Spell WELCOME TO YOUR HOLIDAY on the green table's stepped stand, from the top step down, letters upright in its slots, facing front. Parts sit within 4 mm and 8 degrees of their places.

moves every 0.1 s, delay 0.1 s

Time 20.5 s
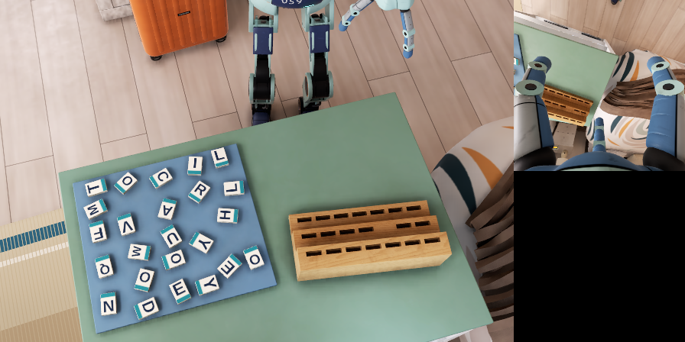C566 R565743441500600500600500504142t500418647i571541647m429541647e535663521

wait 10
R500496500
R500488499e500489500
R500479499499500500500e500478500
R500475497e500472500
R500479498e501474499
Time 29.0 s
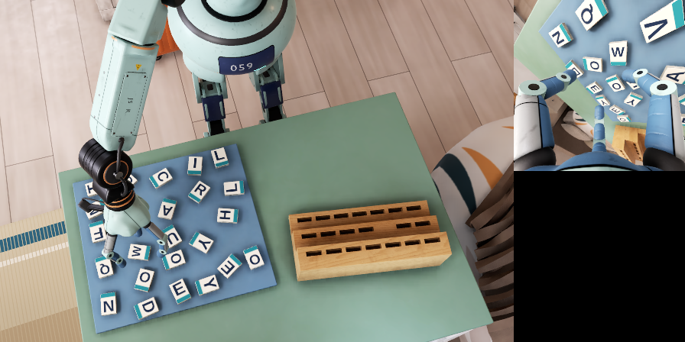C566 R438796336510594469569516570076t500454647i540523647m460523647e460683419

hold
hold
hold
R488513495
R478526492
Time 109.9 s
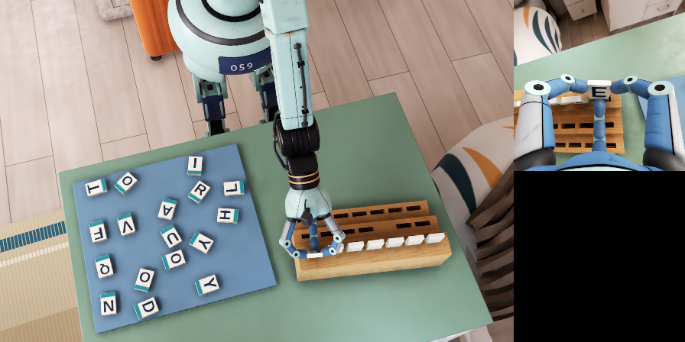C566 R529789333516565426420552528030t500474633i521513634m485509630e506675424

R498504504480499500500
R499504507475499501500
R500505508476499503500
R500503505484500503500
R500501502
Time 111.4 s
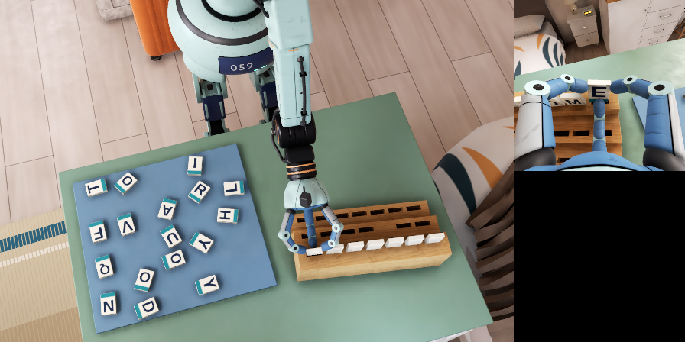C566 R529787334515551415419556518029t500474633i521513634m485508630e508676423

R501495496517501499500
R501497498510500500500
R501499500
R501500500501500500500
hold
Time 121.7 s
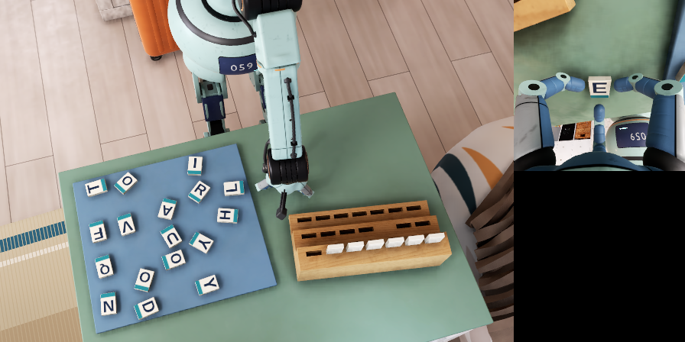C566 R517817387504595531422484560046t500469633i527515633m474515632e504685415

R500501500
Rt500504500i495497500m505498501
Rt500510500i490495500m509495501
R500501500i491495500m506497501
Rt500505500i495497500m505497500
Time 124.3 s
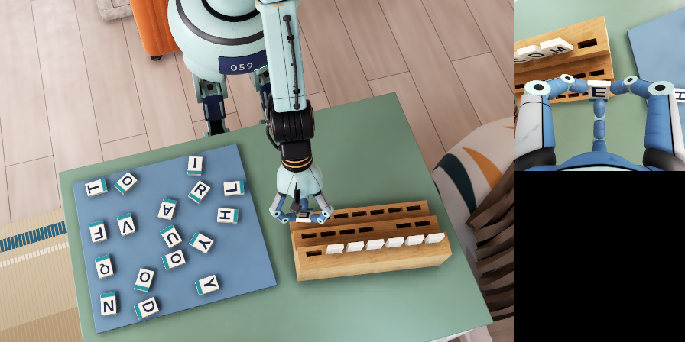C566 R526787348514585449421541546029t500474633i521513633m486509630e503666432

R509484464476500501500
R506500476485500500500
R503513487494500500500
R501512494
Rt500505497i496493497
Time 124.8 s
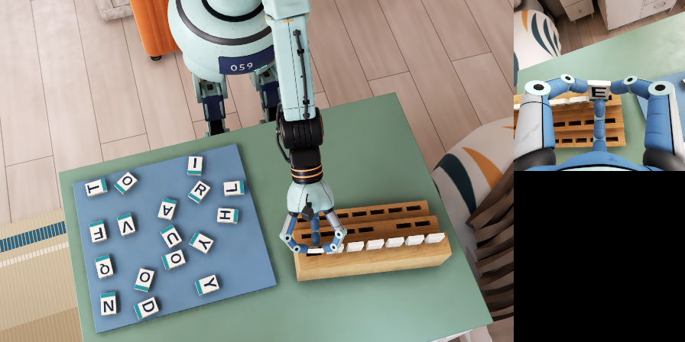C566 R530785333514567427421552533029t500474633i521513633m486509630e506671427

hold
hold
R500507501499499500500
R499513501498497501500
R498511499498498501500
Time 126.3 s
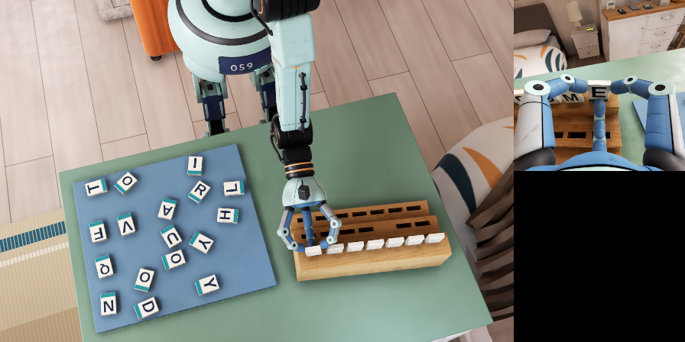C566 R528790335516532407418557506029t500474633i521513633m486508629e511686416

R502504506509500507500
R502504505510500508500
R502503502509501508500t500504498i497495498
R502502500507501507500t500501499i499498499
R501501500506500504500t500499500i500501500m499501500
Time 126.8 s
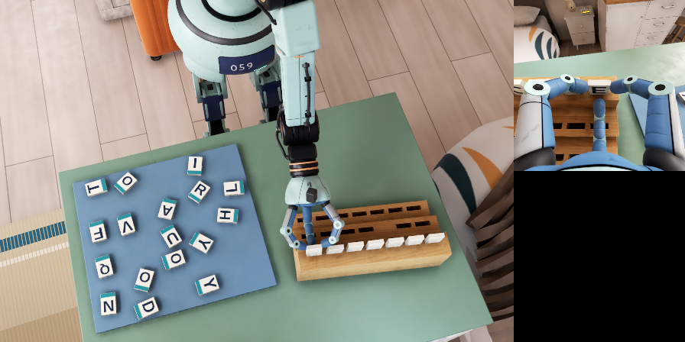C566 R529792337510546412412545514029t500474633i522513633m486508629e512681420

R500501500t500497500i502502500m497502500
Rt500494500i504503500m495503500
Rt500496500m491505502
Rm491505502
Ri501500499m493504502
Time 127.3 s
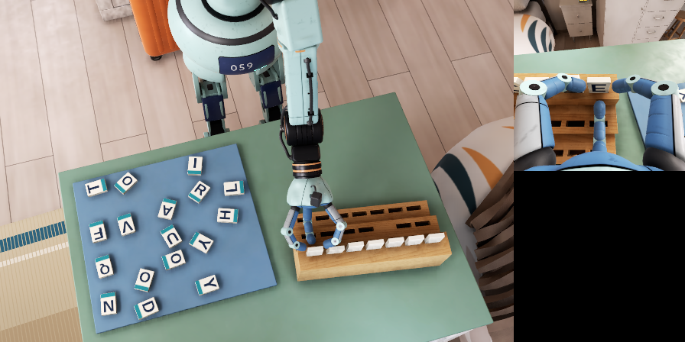C566 R529792337509550414411542515040t500470632i525515633m480512630e512680421

hold
Rm498501501
R500496503t500500501
R500491507m499500501
R499482511t500501500
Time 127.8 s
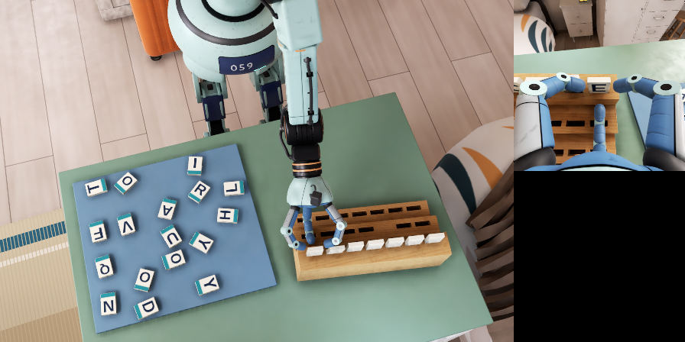C566 R529791338509550414411543515044t500469633i526515632m475515632e512678422

R495477513502501500500t500499499i502500500m499501500
R479485514509505497500m499501500
R461498514516509494500t500499500
R448504515520512492500
R442506517521514492500
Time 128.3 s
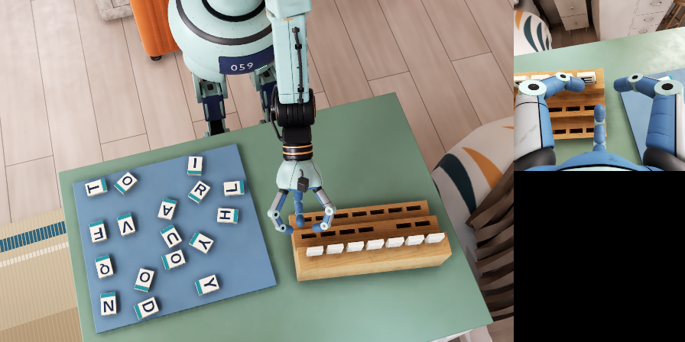C566 R517785346505563422415544530047t500468633i527515632m473516632e502666431

R441507518520515493500
R442507517519516493500
R441508517519517493500
R440508517518517493500
R439509518516517492500
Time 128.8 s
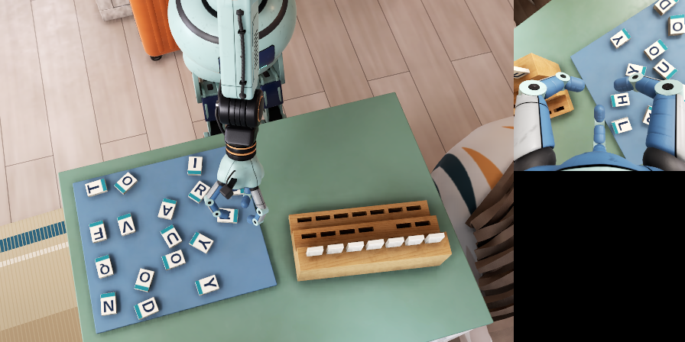C566 R485790355497587450436537568047t500469633i527515632m473516632e487662434

R438511519515518491500
R437512519515519490500
R438511518515519490500
R439511518515518490500
R440511518514517491500
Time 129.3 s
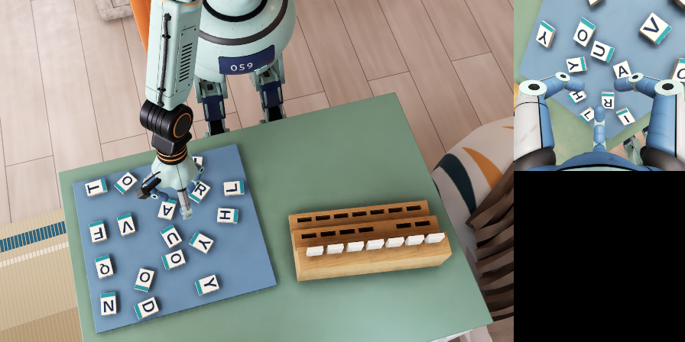C566 R452795366502597477470522593047t500469633i527515632m473516632e468668431

R441511517514517490500
R441511517514518490500
R440512518514517489500
R441512518514516489500
R449511515513514490500
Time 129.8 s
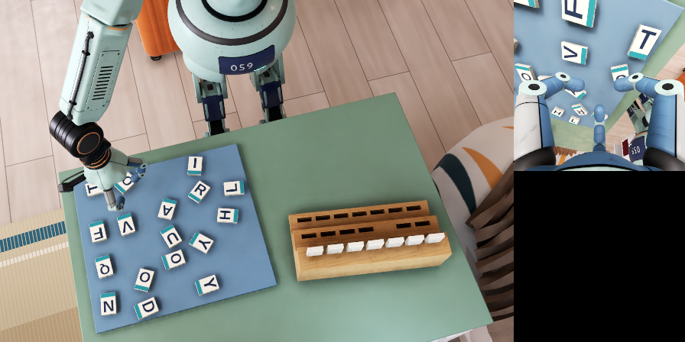C566 R419801376519598501504498600047t500469633i527515632m473516632e445684426

R460509512511511492500
R479505507506506495500
R494502502
hold
hold
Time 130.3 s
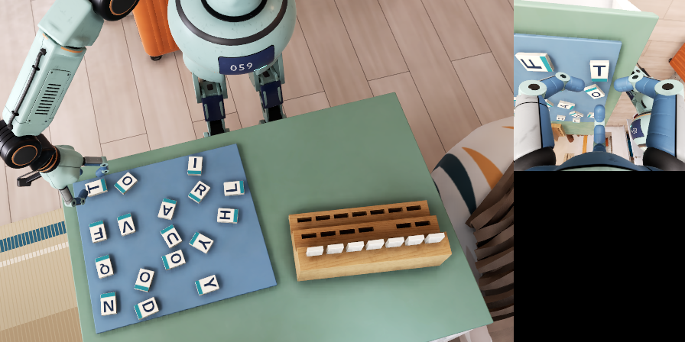C566 R405804380530595510517484597047t500469633i527515632m473516632e435694425

R501511500
R501521500
R501523500
R501520500
R500514500
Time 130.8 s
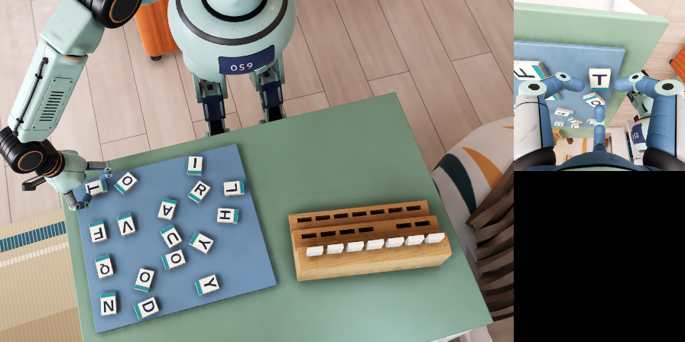C566 R406812380530595510516484597047t500469633i527515632m473516632e434699423

R500509500
R500504500
hold
hold
Rt500511500i490495500m509494500
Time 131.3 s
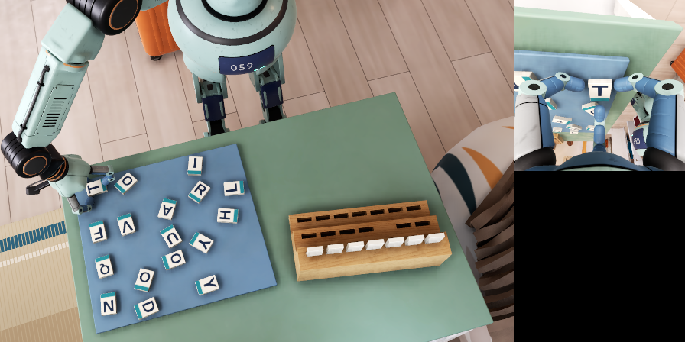C566 R406816380529595510517485597047t500469633i527515632m473516632e433701423

hold
R500501500t500506500m506496500
Rt500498499i501500499m504498500
R500501500t500501498i497496497m501500499
Rt500504497i495494496m504498497
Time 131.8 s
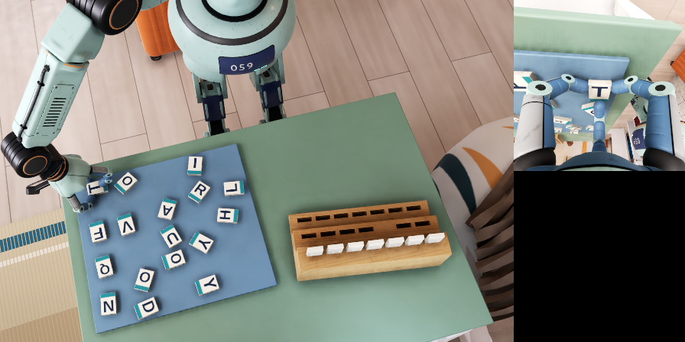C566 R406816380529595510517485597033t500474633i522514633m481511633e433701423

Rt500505498i494495497
Rt500506498m503498498
Ri495494497
Rt500505498
Ri496493497
R500498500
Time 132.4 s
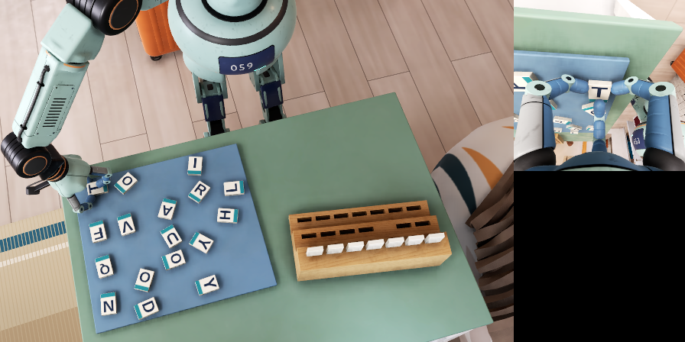C566 R406816380529595510517485597029t500475633i520515633m485509630e433701423

R500495500
R500490500
R500483500
R511482499497499500500
R531486496492498498500
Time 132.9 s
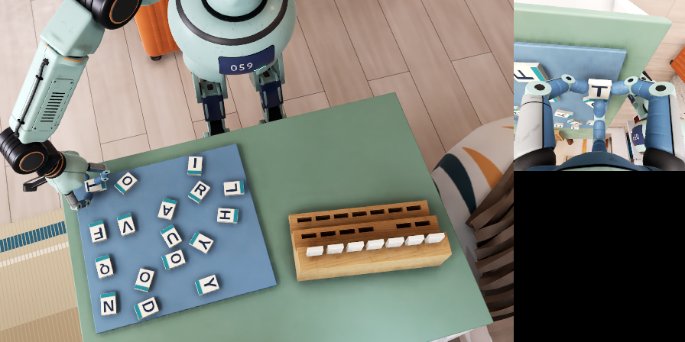C566 R408810380529595508516487598029t500475633i521515633m485509630e435695424

R548489493488496497500i496492497
R558489492487495498500
R562489492487494500500
R562490492488492501500
R562491491490491502500
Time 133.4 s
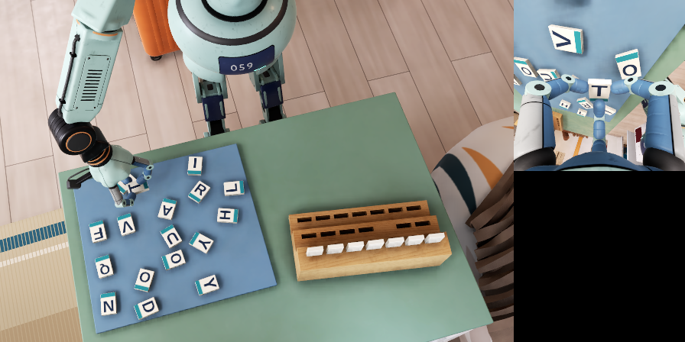C566 R438804376531595490505509599029t500475633i521514633m485509630e452678427

R562492491491491503500
R562492491491490504500
R563492491491489504500
R563493491491488505500
R562493491491487506500
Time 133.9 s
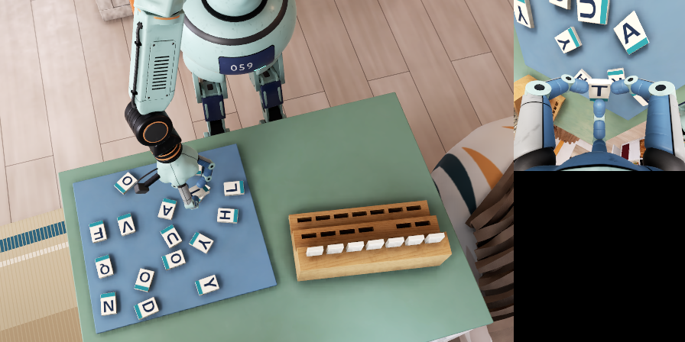C566 R473800371526594479484525595030t500475633i521514633m485509630e472668429

R563493491491486506500
R563493491491486506500
R563493491491486507500
R562494491491486507500
R562494491491487507500
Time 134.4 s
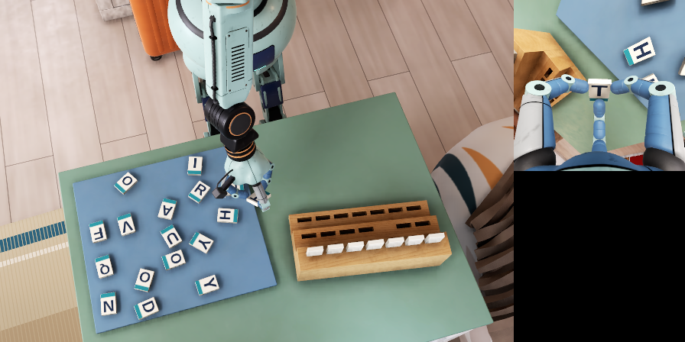C566 R507796366520593469456536582029t500475633i521514633m485509630e492664432

R562494491490488506500
R563494491490488506500
R563494490489488506500
R563493489488489505500
R563493490488491504500
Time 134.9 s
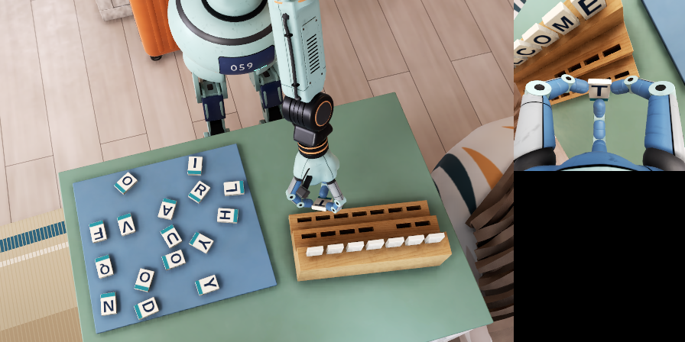C566 R541794362517588455434544561029t500475633i521514633m485509630e510666434

R564493490487492504500t500505497i496492497
R564493490486492504500
R564495491486493504500
R564496491485495504500
R559496491486497504500
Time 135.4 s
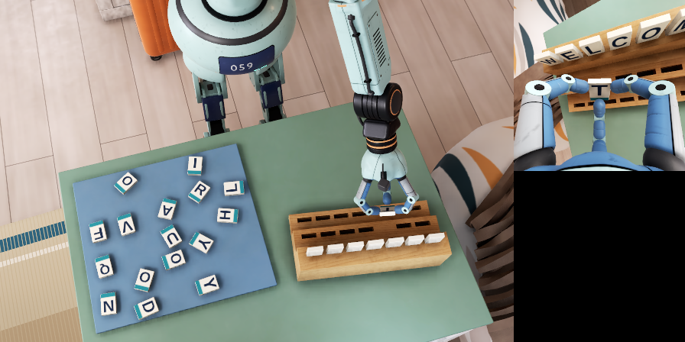C566 R576791357517575436423551539030t500475633i522513634m485509630e530674436

R549497492487499505500
R534503493491500504500
R515513493496500501500
R503514493
R499507496
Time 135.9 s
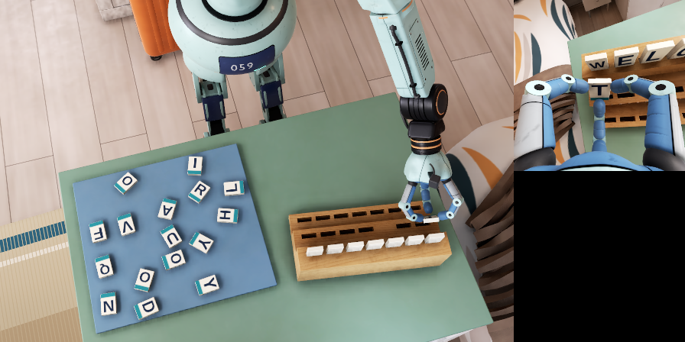C566 R591794353514567427420551532030t500475633i522513634m485509630e541684435

hold
hold
R499507501500501500500
R498513501500503499500
R498512500499502499500
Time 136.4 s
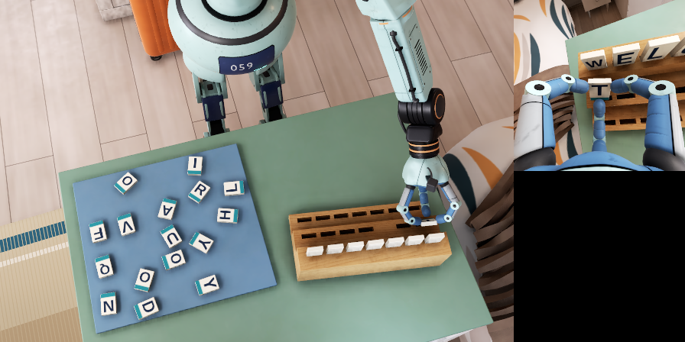C566 R591797353513567427421552534030t500475633i522513634m485509630e542686434

R498507498496501500500
R496505501488500500500
R497505505480499500500
R500505507476499502500
R501505508476499503500
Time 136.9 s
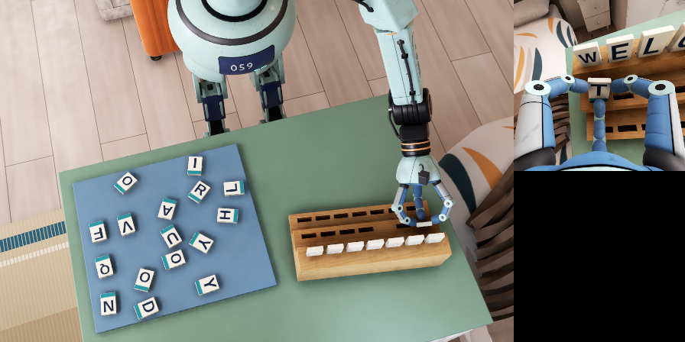C566 R589800354513546412421558519030t500474633i522513634m485509630e548694434

R501503506484499502500
R501501502494500501500
hold
hold
R500502503505499505500
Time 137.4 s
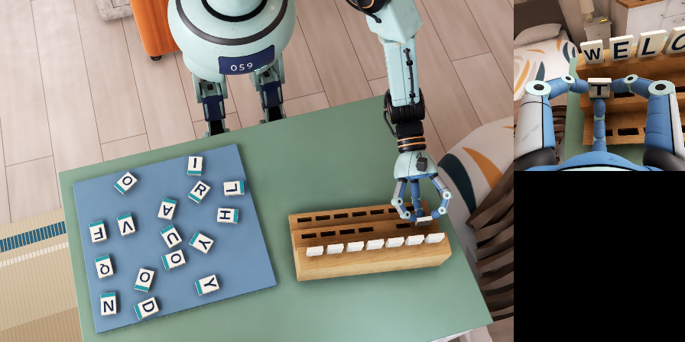C566 R590800355513534407420559510030t500474633i522513634m485508629e552699434

R501503505510498509500
R501503504511499509500
R502503502510500508500t500504498i496495497
R502502500507500506500t500501499i498498499
R501502500505500504500t500499500i501501500m499501500
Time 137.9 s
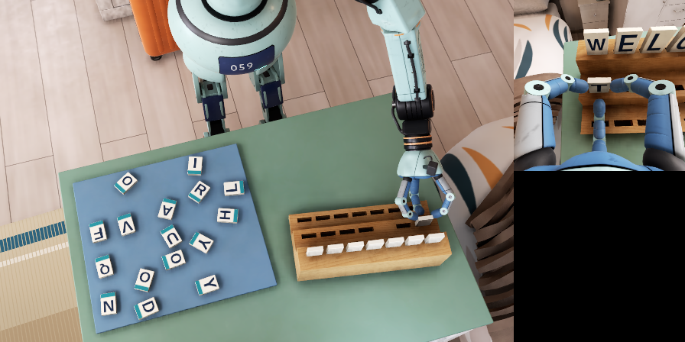C566 R590802357508550414412544517030t500474633i523512634m485508629e550695435

R500501500503500502500t500497500i503502500m497502500
Rt500495500i505503500m495503500
Ri503503500m491505502
Rt500498499i501502499
Rm494504502
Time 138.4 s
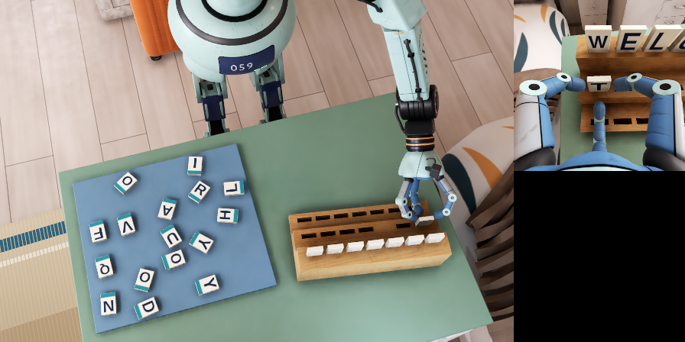C566 R590802357507553415411542519042t500469633i526515634m478513631e550694436

Rt500501500i500500499
Rm498501501
R499496504
R499490508
R499481511
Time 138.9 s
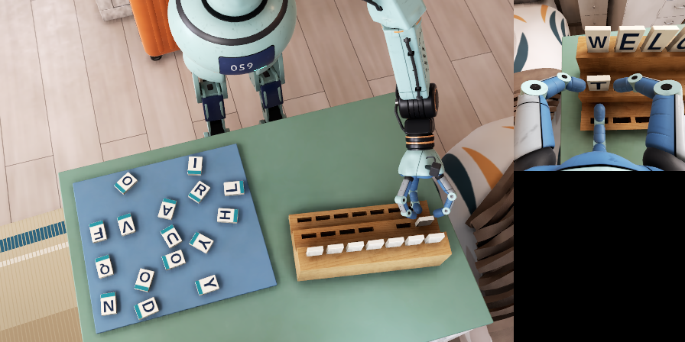C566 R590800359507552415411542518044t500470633i526515633m475515632e549692437

R497477512501499502500t500499500i501500500m498501501
R485484510502494510500
R471495506503489519500
R459500505504485526500
R452500506505482529500
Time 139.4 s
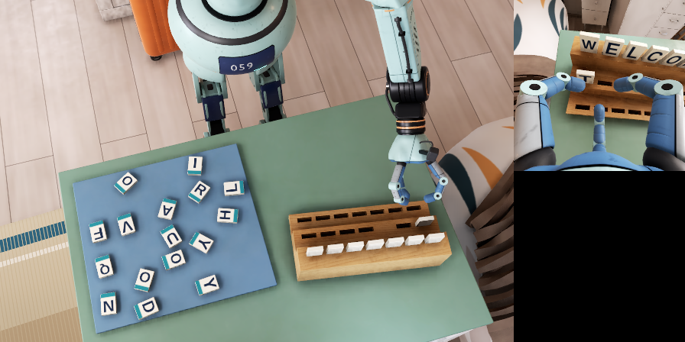C566 R579794363506557418402517505046t500469633i527515633m473515633e542681439

R445501507506482529500
R441502508506483529500
R439503508507483528500
R439502508508484526500
R437502508508486525500
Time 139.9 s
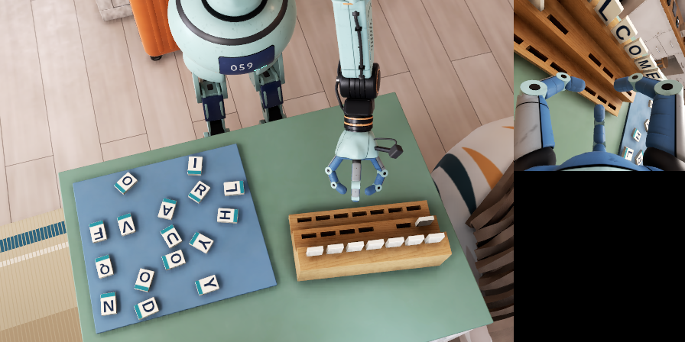C566 R546795367499568427410467471046t500469633i527515633m473516633e526671437

R438503509508487523500
R437504509509487522500
R437503508509488521500
R438503508509489519500
R437504508510489518500
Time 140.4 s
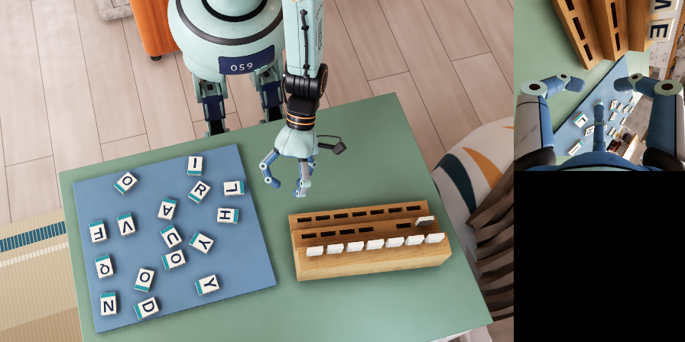C566 R511797372487576436440443444046t500469633i527515633m473516633e509665435

R437504508510490517500
R438503508510490517500
R438504509510490516500
R438504509510490515500
R437504509511489515500
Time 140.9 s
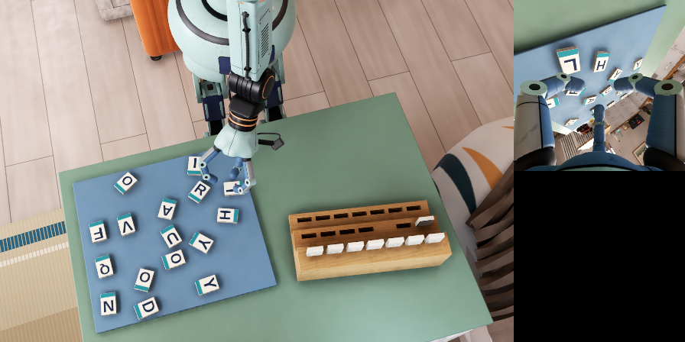C566 R477799377476581447472442424046t500469633i527515633m473516633e492664433

R437504508511488515500
R437505508512487514500
R438506508512486514500
R437505508512483514500
R439505508512481514500
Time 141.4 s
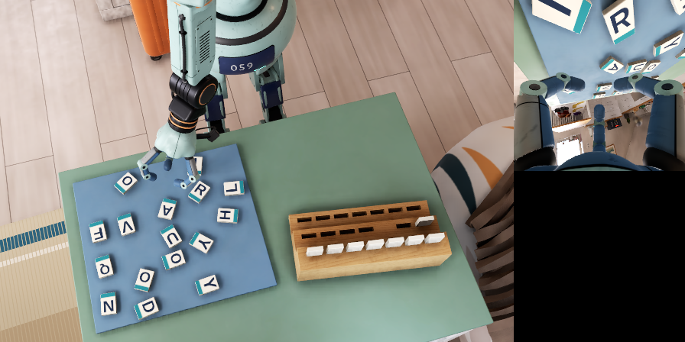C566 R442802381467584457510457410046t500469633i527515633m473516633e473666432

R447505508512481512500
R459504506510484510500
R478502503506491506500
R494501500502497503500
R500500499
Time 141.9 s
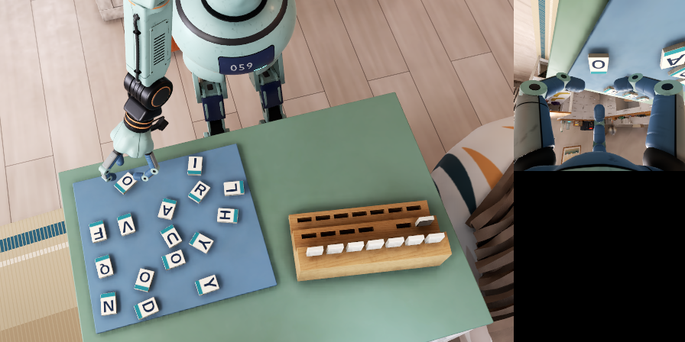C566 R424803384465585461537474411046t500469633i527515633m473516633e462668433

hold
R500502500
R500511501
R500520501500501500500
R500522500
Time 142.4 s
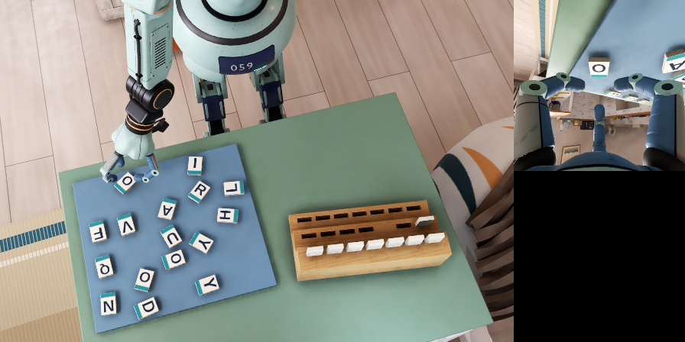C566 R424808384464585461536474410046t500469633i527515633m473516633e461671429

R500520500
R500514501
R500508501
R500504500
hold
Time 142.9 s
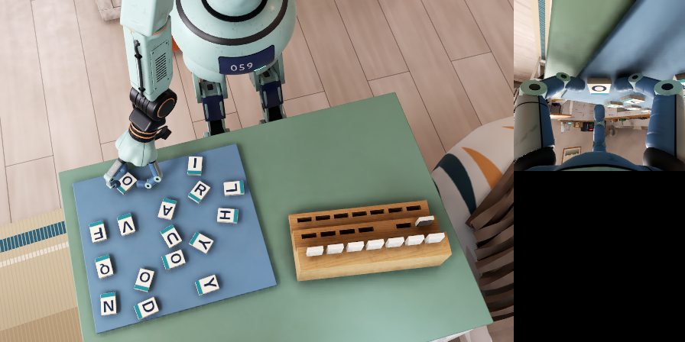C566 R424815384464585461536474410046t500469633i527515633m473516633e459677425

hold
Rt500504500i495497500m506497500
Rt500510500i490495500m510494500
Rt500507500m507496500
R500501500t500505500i495498500m505497500
Rt500501498i498497497m501499498
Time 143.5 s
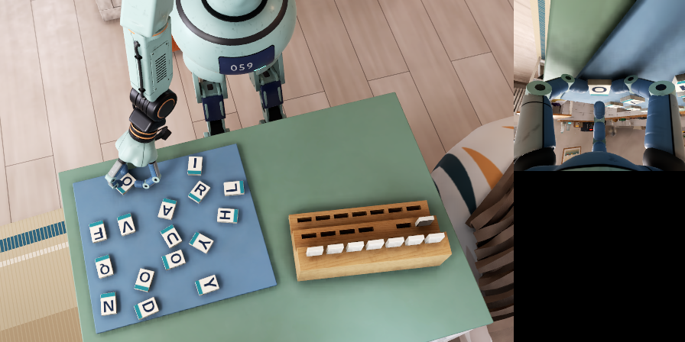C566 R424815384464585461536474410033t500475634i521514634m481511633e459677425

Rt500503497i496495496m503498497
Rt500504497i495494496m504498497
Rt500505498i495493497m504498498
Rt500505498
hold
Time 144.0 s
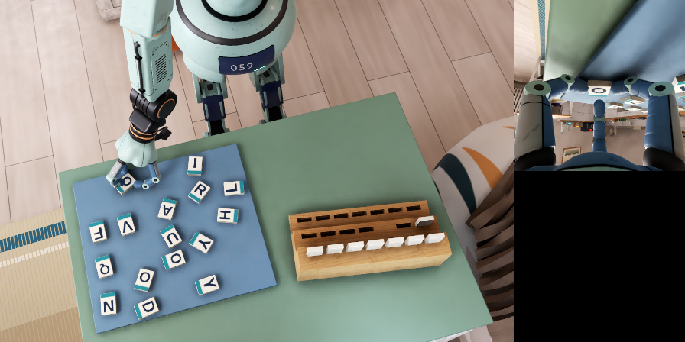C566 R424815384464585461536474410029t500474633i520514633m485509630e459677425

hold
R500496500
R500492500
R500486500
R503482500499502499500
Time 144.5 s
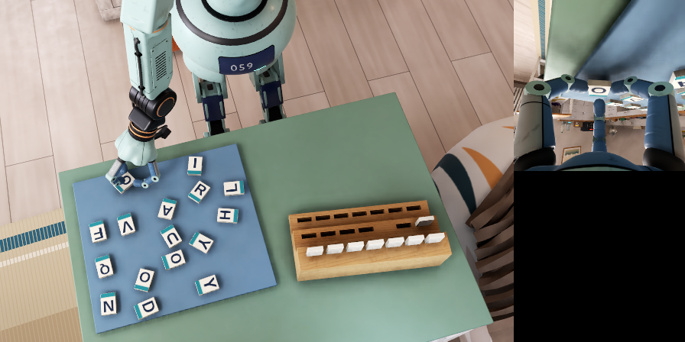C566 R424811384464585461536474410029t500474633i520514633m486508630e460674427

R520483496495511494500
R540487492492519489500
R555488488490522486500i496492496
R562488487489523485500
R565489487489521485500
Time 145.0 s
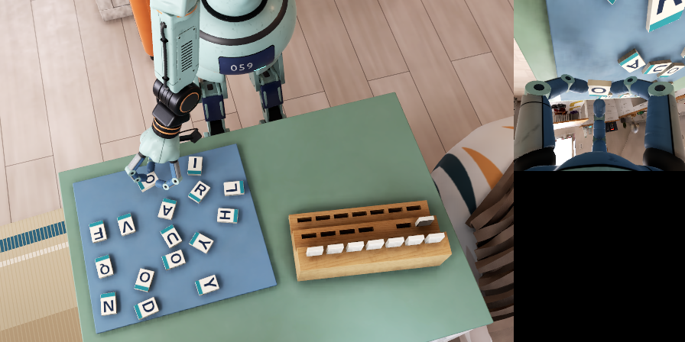C566 R446804380467586460499457410029t500474633i521514633m486508630e475667430

R565490487490519485500
R564490486490518485500
R566491486491517484500
R565491486491516483500
R565492486492516483500
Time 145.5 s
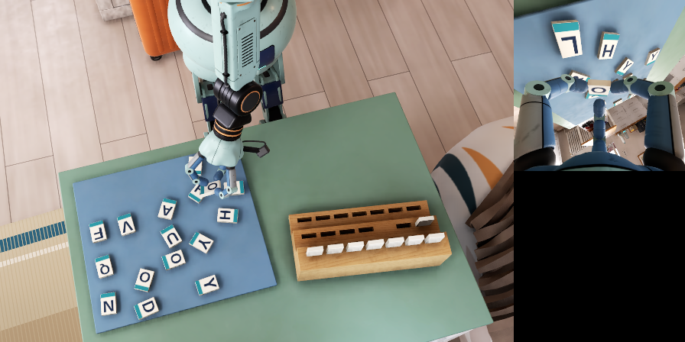C566 R482798373477586454455449426029t500474634i521513633m486508630e494663433

R564492486492516483500
R564492486493516482500
R564492486494516481500
R566493486494517480500
R565493486495519479500
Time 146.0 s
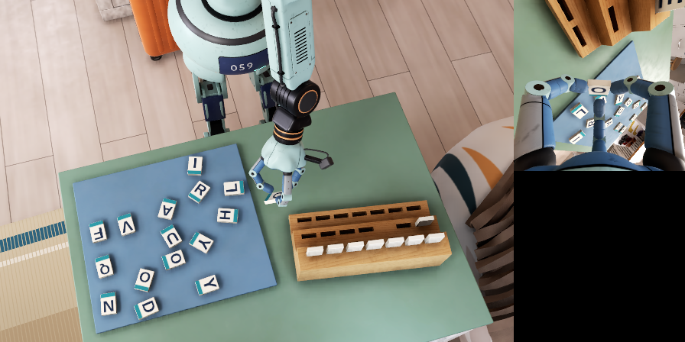C566 R518795366490585449420463453029t500474634i521513633m486508630e508664436

R565494486496520478500
R564494486496521477500
R564494486497522476500
R563494487499524475500
R562494487500525474500
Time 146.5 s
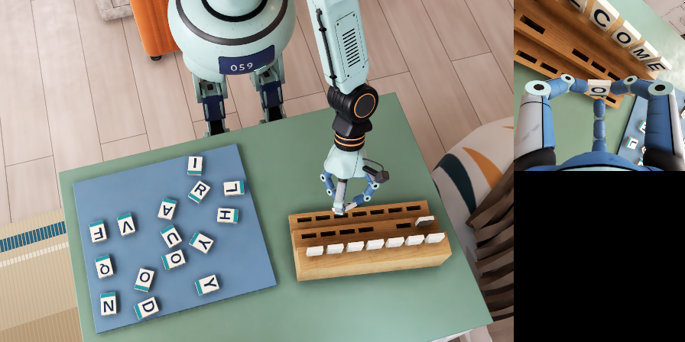C566 R553792360504584446400501494029t500474634i521513633m486508630e521669436

R557495487501525474500
R550496488503524475500
R540497490503522478500i497492497
R529499492503517483500
R516507492501509490500
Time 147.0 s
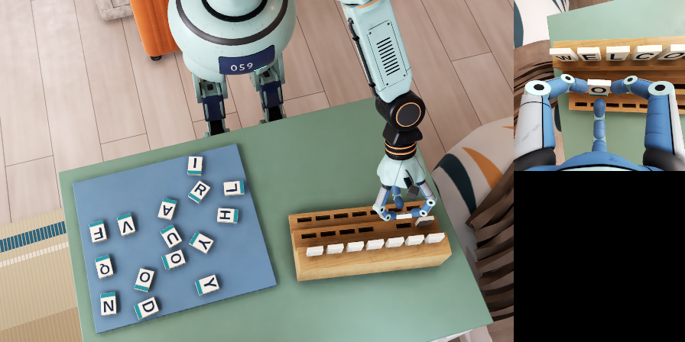C566 R579790355516583446416540537029t500474634i521513633m486508630e529675434

R506514492500503497500
R501512494
hold
hold
hold
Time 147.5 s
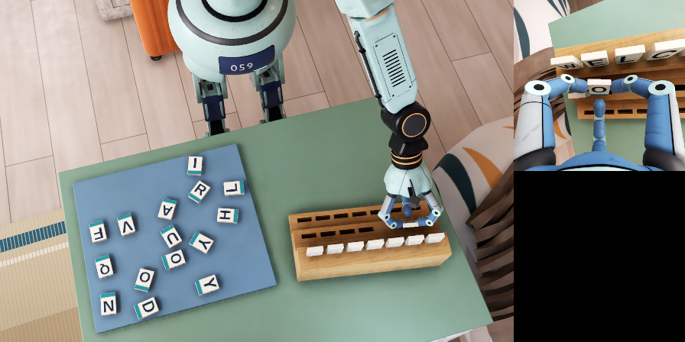C566 R580794352516582446418542539030t500474634i522513633m486508630e531679432

R498505501500500499500
R497511501500501499500
R497510499499501499500
R497506498496500500500
R497505501492500500500
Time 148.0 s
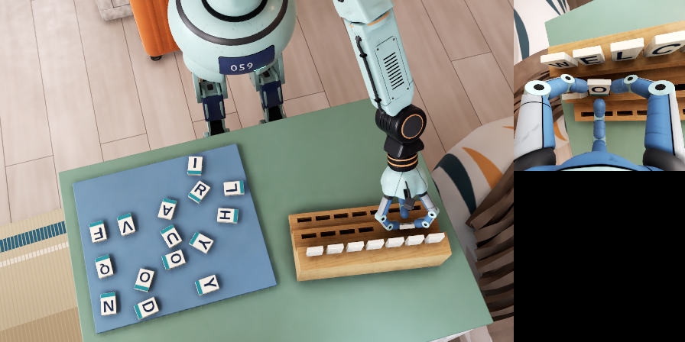C566 R579798352517581443419544539030t500474634i522513633m486508630e532681430

R498503503489500500500
R499502504487500500500
R500503505484500501500
R501505507479499502500
R501505507480499503500
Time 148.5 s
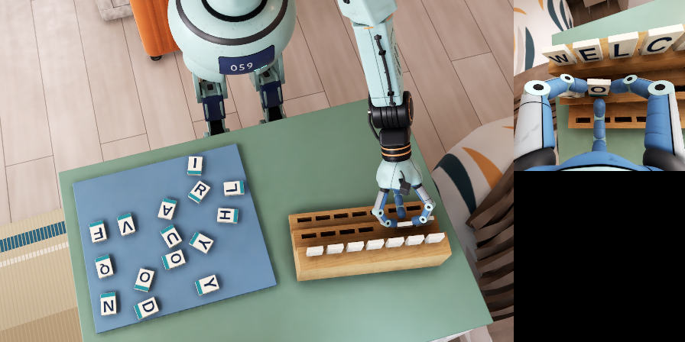C566 R579799354517562423418552524030t500473634i522512633m486508630e537684432

R501502504489500502500
hold
hold
hold
R500497500
